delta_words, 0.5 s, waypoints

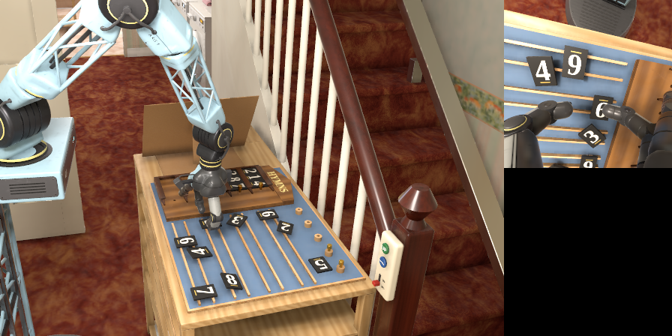R -107 870 1353, -8 100 5, -42 -8 91, 47, tips 0 -36 158, 30 125 157, 0 34 160, -30 124 157. Camera 936, 1 46 89, 100 -3 0

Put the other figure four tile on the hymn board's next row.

R left 13 down 15 near 102 ccw 5 tipleft 3 open 1t500500500i500500500m500501500
